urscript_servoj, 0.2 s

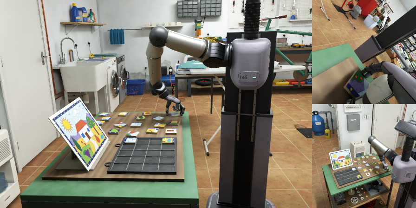R joints 126 45 -67 122 -143 48 -52, 19 -372 825, 0 0 -100, -37 93 0, 63, tips 13 1 105, 20 77 106, 5 77 105, -8 34 55. Torso joints 770. Base. Camera 1337 -6 1266, -91 -32 -27, -33 94 -4
servoj([2.2027, 0.7927, -1.1775, 2.1212, -2.4949, 0.8352, -0.9054])
rq_move(55)
set_thumb([0.013, 0.001, 0.105])
set_index([0.020, 0.077, 0.106])
set_middle([0.005, 0.077, 0.105])
set_ring([-0.008, 0.034, 0.055])
set_torso([0.770])
set_base([0.000, 0.000, 0.0000])

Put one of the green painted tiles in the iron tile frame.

rq_move(98)
set_thumb([0.013, 0.011, 0.105])
set_index([0.020, 0.066, 0.106])
set_middle([0.005, 0.066, 0.105])
set_ring([-0.008, 0.034, 0.054])
set_base([0.000, 0.000, 0.0002])
